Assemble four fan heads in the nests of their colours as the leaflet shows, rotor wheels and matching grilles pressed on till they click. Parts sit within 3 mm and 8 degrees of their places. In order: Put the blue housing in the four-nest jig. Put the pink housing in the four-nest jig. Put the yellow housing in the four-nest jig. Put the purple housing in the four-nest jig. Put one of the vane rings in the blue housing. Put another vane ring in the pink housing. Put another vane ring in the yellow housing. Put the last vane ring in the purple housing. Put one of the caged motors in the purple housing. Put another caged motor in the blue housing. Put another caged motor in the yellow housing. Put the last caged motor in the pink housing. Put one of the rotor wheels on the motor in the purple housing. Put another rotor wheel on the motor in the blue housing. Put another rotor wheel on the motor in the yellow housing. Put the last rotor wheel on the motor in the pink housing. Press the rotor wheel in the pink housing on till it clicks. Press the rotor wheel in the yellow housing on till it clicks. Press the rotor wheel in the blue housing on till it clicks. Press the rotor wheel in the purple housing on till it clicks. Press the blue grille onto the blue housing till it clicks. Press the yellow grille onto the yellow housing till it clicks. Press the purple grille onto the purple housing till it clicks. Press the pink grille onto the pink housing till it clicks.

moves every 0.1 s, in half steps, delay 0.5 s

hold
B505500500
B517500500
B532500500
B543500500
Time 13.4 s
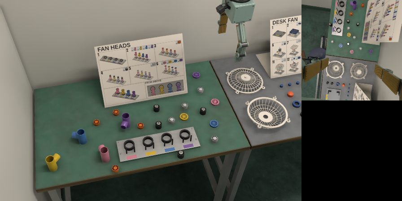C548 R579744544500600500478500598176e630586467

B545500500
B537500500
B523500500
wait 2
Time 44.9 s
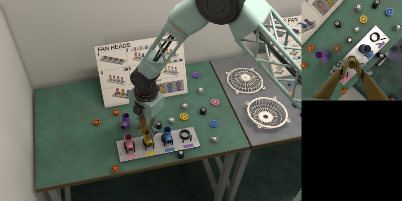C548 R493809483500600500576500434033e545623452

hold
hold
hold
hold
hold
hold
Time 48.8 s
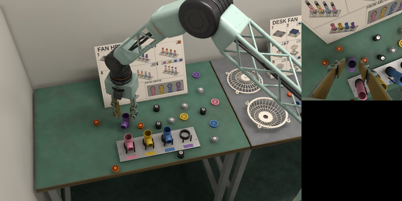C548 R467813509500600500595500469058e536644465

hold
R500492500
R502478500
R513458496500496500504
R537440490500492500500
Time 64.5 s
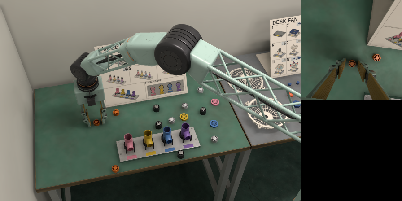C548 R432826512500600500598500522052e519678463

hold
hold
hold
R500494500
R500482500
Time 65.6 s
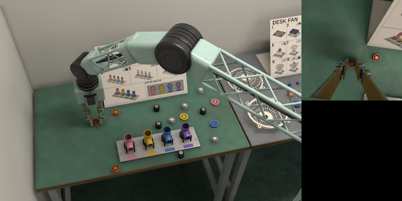C548 R432823512500600500598500522028e520674463

R585460427
R587470427
R582478432
R573486439
R559498450
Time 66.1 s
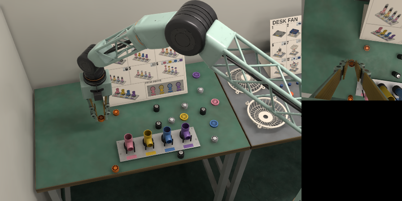C548 R445805501497600502598502522028e530644454

R546508460
R530514475
R514518488
R504514497
R500508500
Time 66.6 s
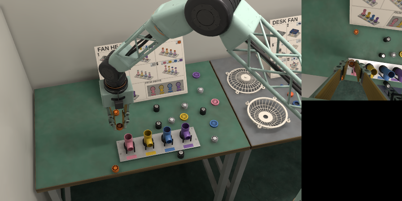C548 R467798483498600501598502521028e539625445

hold
hold
R500504500
R498506502
R498510502
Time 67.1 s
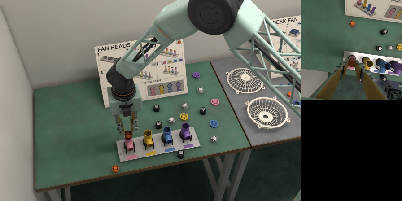C548 R472802478500600500598500522028e539625445

R500510500
R500510500
R500508500
R498510500
R498510500
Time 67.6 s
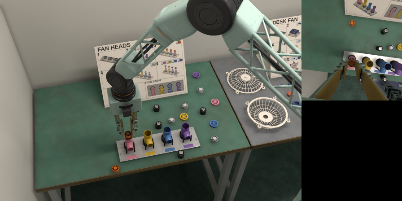C548 R472802478500600500598500522028e538626445

R500506500
hold
R500500500
hold
hold
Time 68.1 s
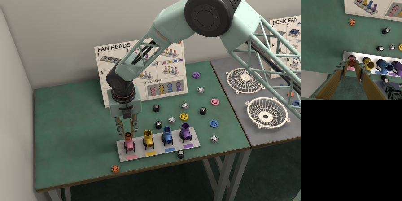C548 R472805478500600500598500522028e537628446

R500500500500500500523
hold
hold
hold
hold
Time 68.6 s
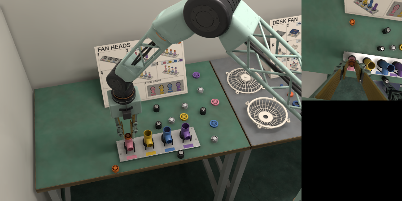C548 R472806478500600500598500522028e537628446

hold
R500494498
R497484496
R490478477500502500500
R476482449500504500500
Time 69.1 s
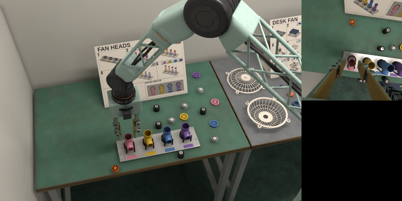C548 R472806478500600500598500522052e537628446

R461498423500506500500
R452518404500510500500
R454538406500510500500
R463552423500506500500
R476558449
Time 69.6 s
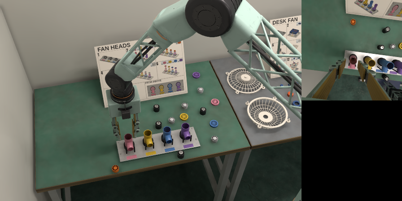C548 R469802473500600500598500520052e537626442

R488558474498502502500
R496546488
R500530498
R500516502
hold
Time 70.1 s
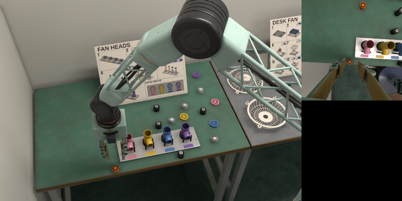C548 R459812452501600501599499514052e526634429

R500502502
hold
hold
R502508500
R502516500
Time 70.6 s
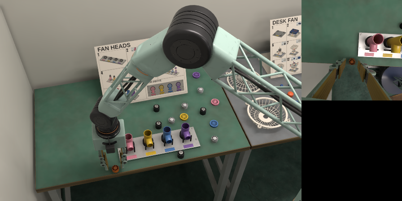C548 R458820450500600500599500513052e523639429

R500522500
R500522500
R500516500
R500510500
R500504500
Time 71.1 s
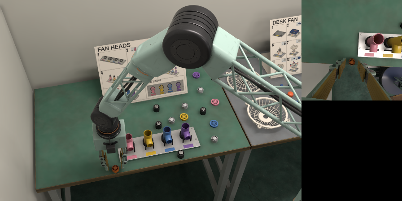C548 R458822450500600500599500513052e522640430

hold
hold
hold
R500500500500500500471
hold
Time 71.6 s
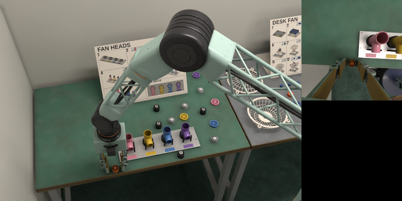C548 R458825450500600500599500513052e521643430

hold
hold
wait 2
R500492500
R500480500
R507456505
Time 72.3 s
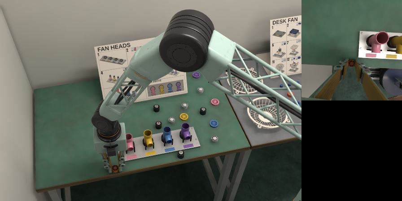C548 R458825450500600500599500513028e521643430

R519430517
R538416536498496498500
R560422557498494498500
R579438574497494496500
R589450583499494496500
R586462581499494496500
